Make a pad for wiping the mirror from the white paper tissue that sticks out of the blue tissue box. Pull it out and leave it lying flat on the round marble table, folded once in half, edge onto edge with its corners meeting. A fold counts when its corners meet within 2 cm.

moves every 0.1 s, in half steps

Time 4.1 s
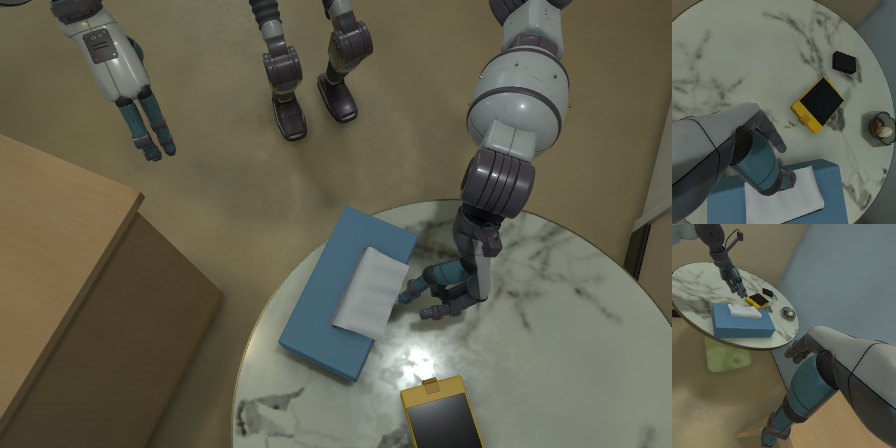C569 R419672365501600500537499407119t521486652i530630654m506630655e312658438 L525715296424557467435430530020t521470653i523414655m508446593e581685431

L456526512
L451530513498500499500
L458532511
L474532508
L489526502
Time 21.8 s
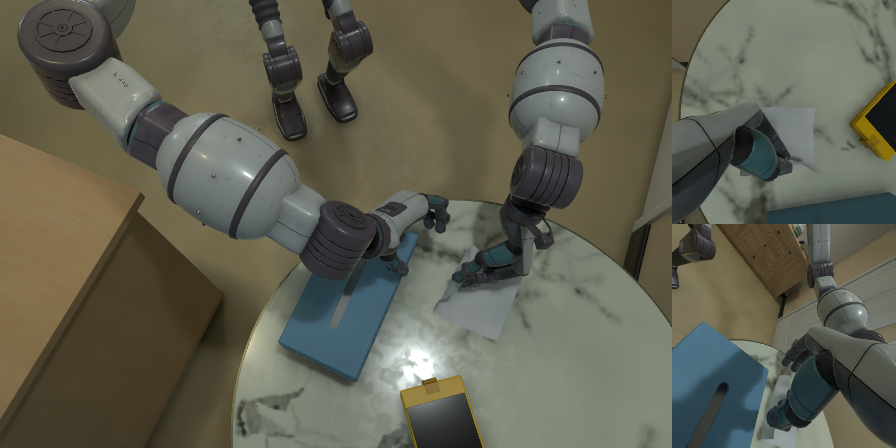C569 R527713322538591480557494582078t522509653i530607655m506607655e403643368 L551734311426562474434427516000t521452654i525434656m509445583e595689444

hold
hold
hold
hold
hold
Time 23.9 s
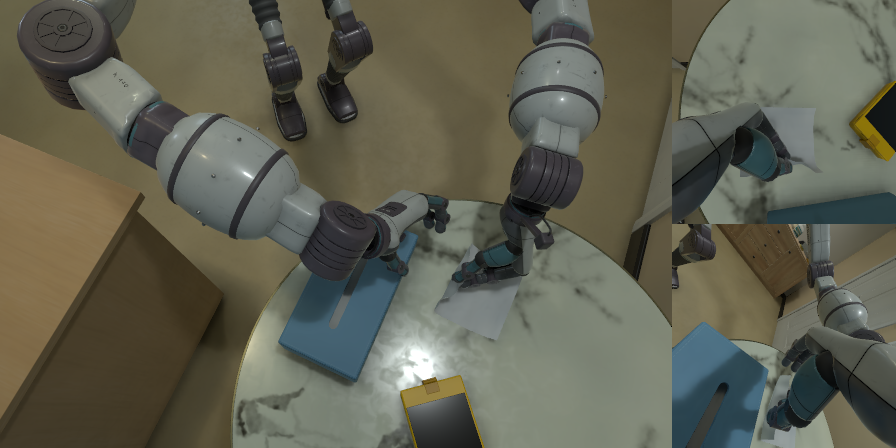C569 R527713322538591480557494582078t522509653i530607655m506607655e403643368 L551734311426562474434427516000t521452654i525434656m509445583e595689444

hold
hold
hold
R499498497499500502500
R495496496497500501500
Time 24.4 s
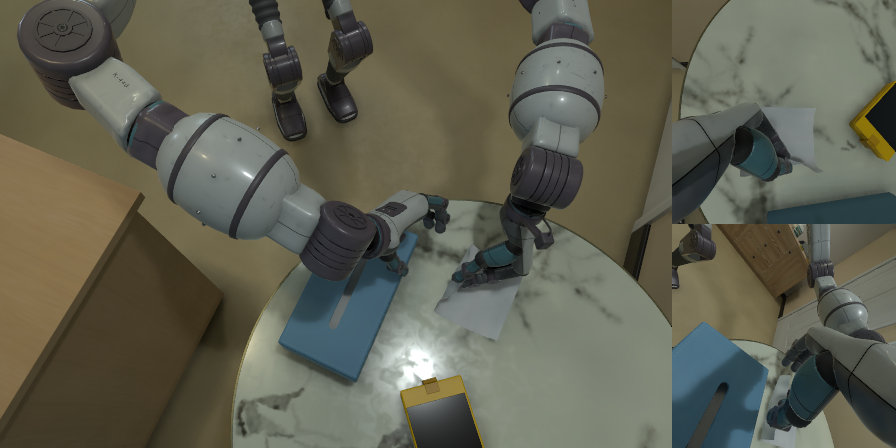C569 R527713322537591480557495582078t522509653i530607655m506607655e403643368 L551734311426562474434427516000t521452654i525434656m509445583e595689444

R488494492497500501500
R480490489495502502500
R474486485495502502500
R468482483495502502500e477478505
R462478481492502504500e475468506
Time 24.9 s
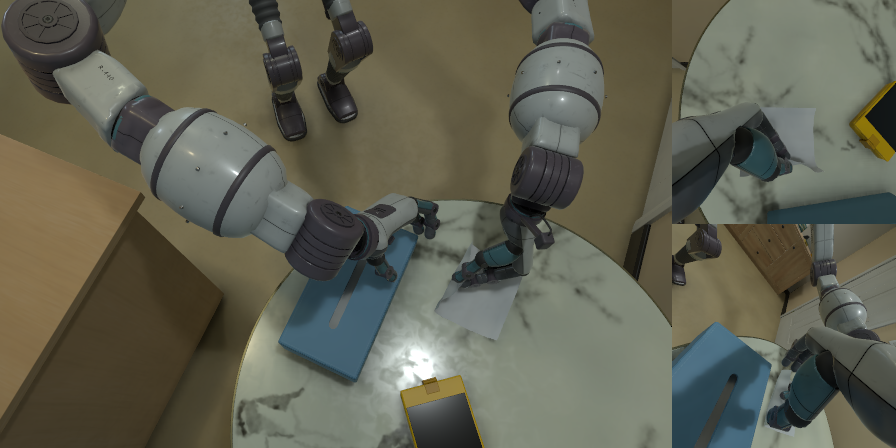C569 R521710318535590475558499581078t522509653i530607655m506607655e399639368 L551734311426562474434427516000t521452654i525434656m509445583e595689444

R456472479490504505500e470468507
R448470474490504505500e465468509
R441470474490504505500e462462512
R436466472490506505500e459460514
R431460472489506507500e454460518
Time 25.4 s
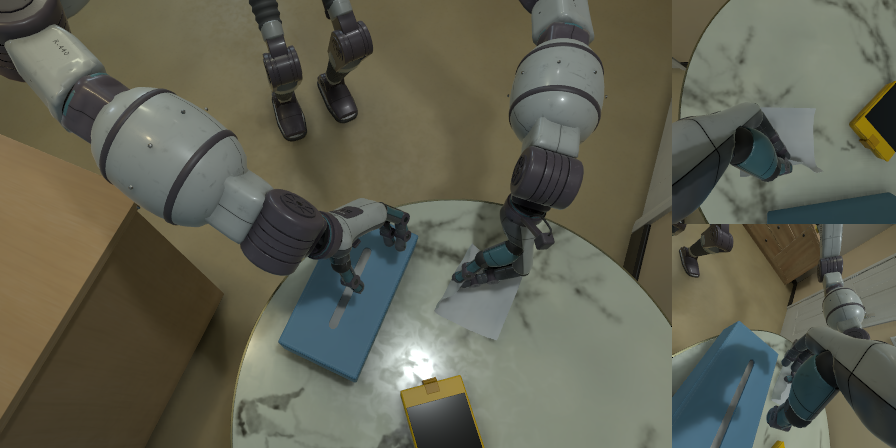C569 R506702310530589465562510578078t522509653i530607655m506607655e389629371 L551733311426562473434427516000t521452654i525434656m509445583e594688444

R424460474489506507500e449462519
R420458473487506506500e450458523
R416454474487506506500e446456528
R410456478487508506500e440460533
R407456481487510506500e437464536
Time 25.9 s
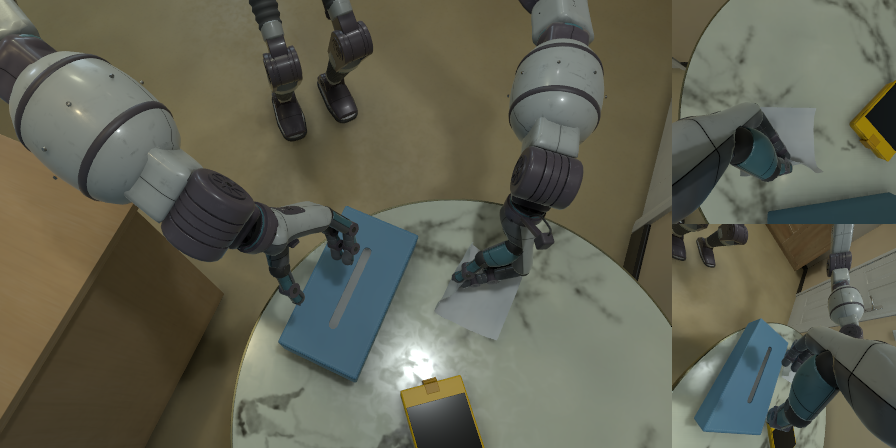C569 R483690303523585453565522572078t522509653i530607655m506607655e374619379 L551734311426562474434427516000t521452654i525434656m509445583e595689444

R404456484487510506500e436466539
R403458488490510505500e437468542
R403458492490508505500e436472546
R402460496489510502500e432476551
R403464501489510502500e431482555
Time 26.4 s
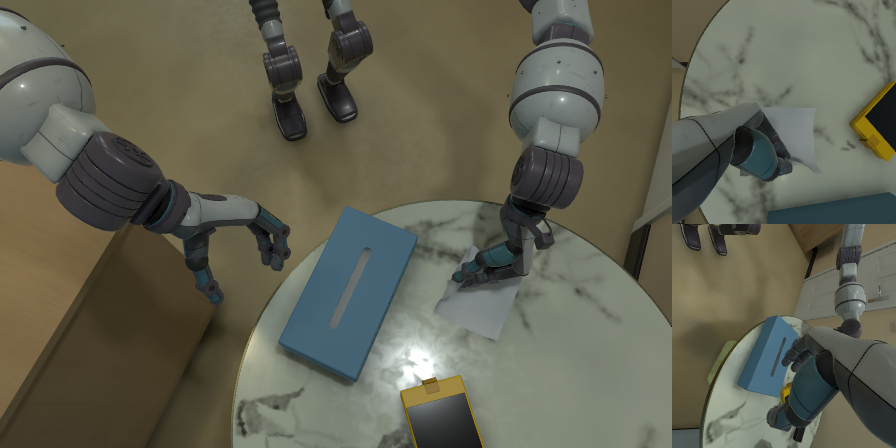C569 R456679300515580441571533563078t522509653i530607655m506607655e355611391 L551734311426562474434427516000t521452654i525434656m509445583e594689444

R405466506491510501500e435486554
R408472511491510501500e437492555
R413476515491508501500e436502557
R418482518492508499500e439510555
R425486521492508497500e441516556
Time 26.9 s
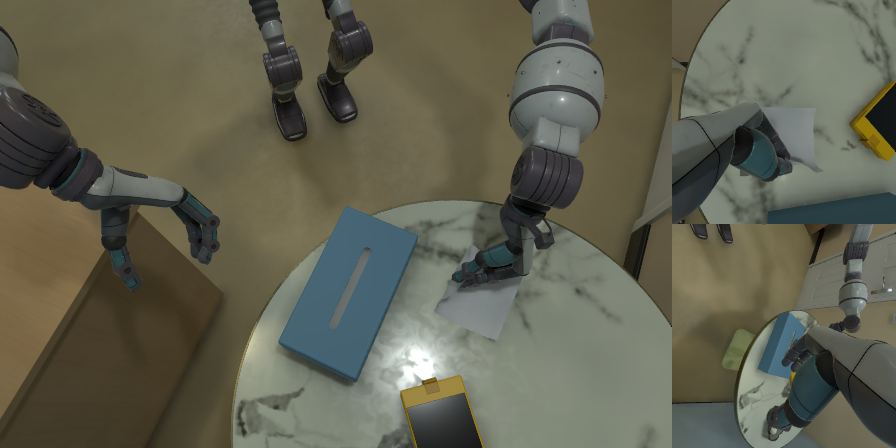C569 R431671303510574433576538553078t522509653i530607655m506607655e337611407 L551734311426562474434427516000t521452654i525434656m509445583e595689444

R433490524493508496500e443522557
R440496528493506496500e448528552
R448500529494506494500e450532553
R456504529494504494500e456538548
R467508529496504494500e462542542
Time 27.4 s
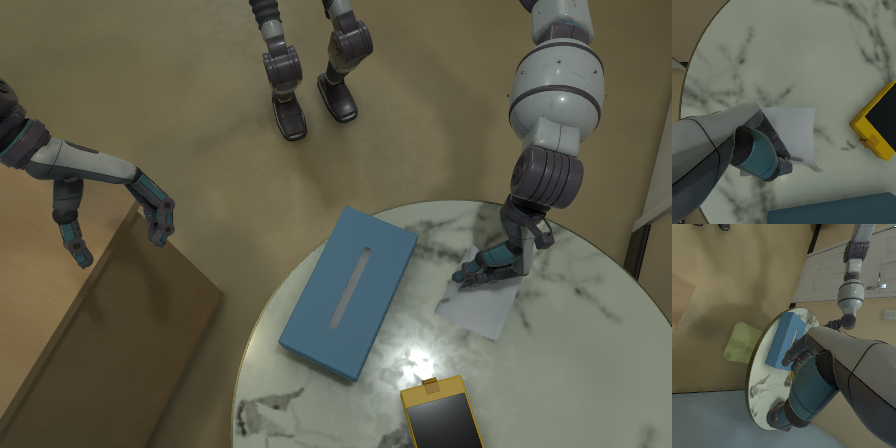C569 R415670310510568427581537546078t522509653i530607655m506607655e322619422 L551733311426562474434427516000t521452654i525434656m509445583e595689444

R475510530496502492500e465546541
R486510529495502490500e467550540
R492512529495500490500e474552533
R500512530495498490500e477558530
R507512528495498490500e485558526
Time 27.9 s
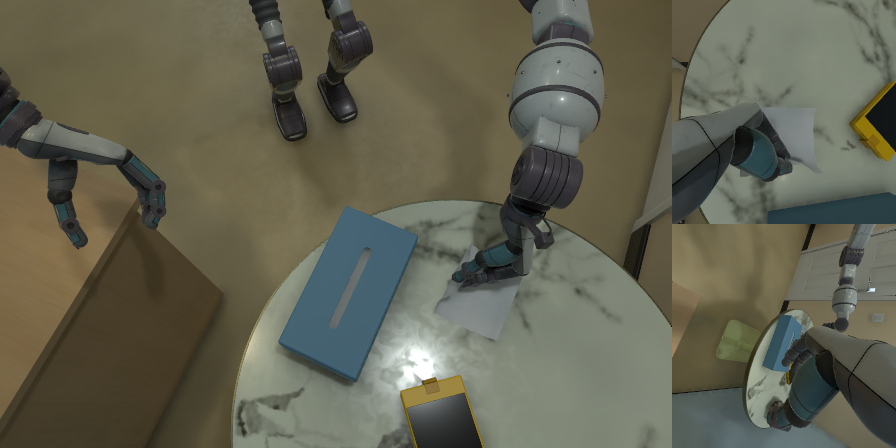C569 R412672318516563424584532544078t522509653i530607655m506607655e314634432 L551734311426562474434427516000t521452654i525434656m509445583e595689444

R514510526495498490500
R519510525495498490500
R523508525495496490500
R528506522495494490500e499550508
R531504521495494490500e500554506
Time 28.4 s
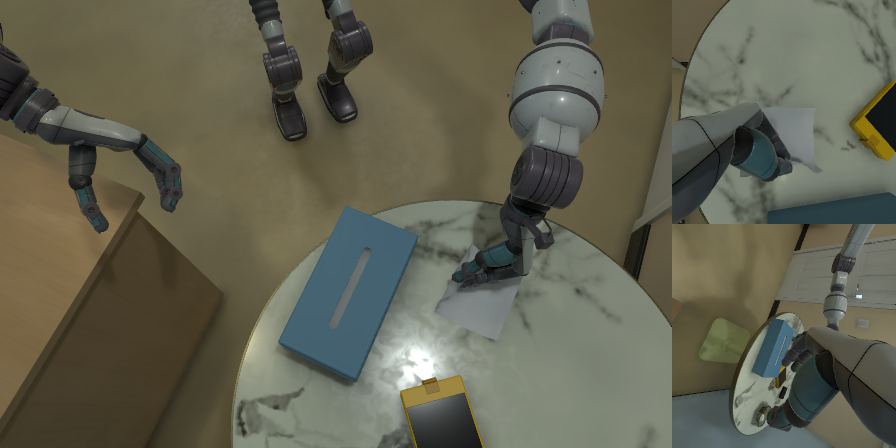C569 R418675324524558422585526545078t522509653i530607655m506607655e312649436 L551733311426562474434427516000t521452654i525434656m509445583e595689444

R533502520494496492500e504550501
R533504520496496492500e504546501
R532500519496494492500e507546498
R530500517494494492500e506540500
R528500516496496492500e507532498
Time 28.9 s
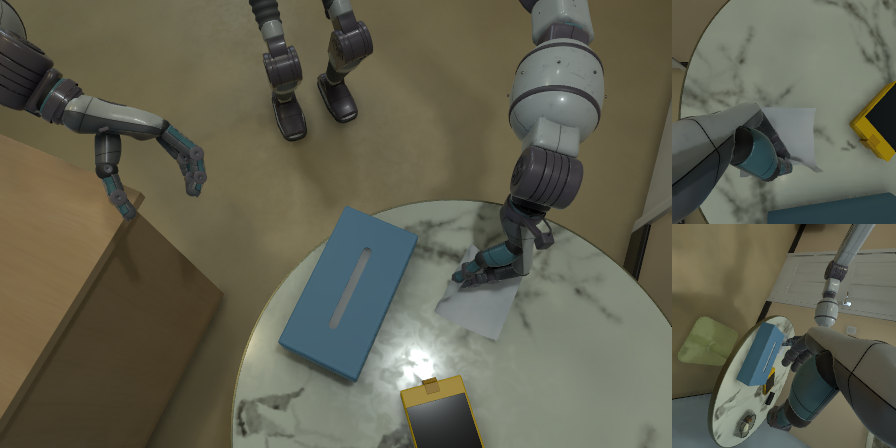C569 R427675330531552420585522548078t522509653i530607655m506607655e313661436 L551734311426562474434427516000t521452654i525434656m509445583e595689444

R527498513496496492500e507532498
R525496513496496494500e508528496
R521496512498496495500e508524496
R516498508e506520496
R513498506499498497500
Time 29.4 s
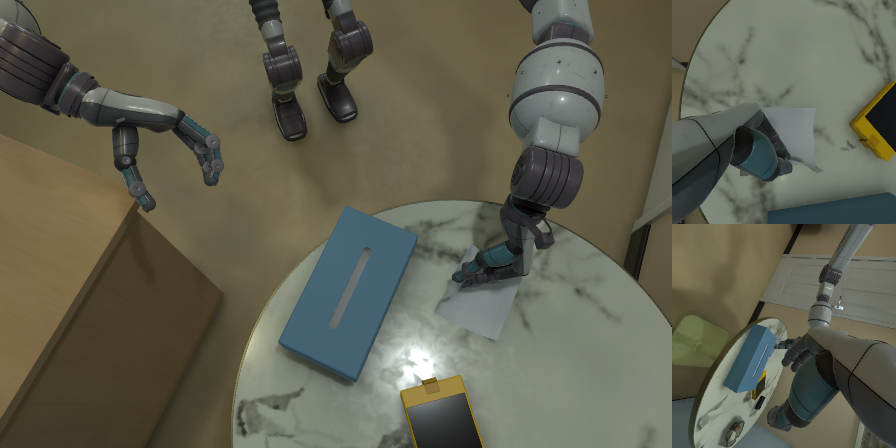C569 R433674333536548420585519550078t522509653i530607655m506607655e314667435 L551733311426562473434427516000t521452654i525434656m509445583e595689444

R509500505499498497500
R506498502
hold
hold
hold
